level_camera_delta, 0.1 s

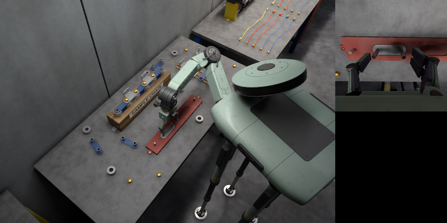R -2 1188 760, 0 100 0, 60 0 80, 98. Base. Camera 1259, 0 81 58, 100 0 0

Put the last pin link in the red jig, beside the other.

R513475534500493500506 B500500500
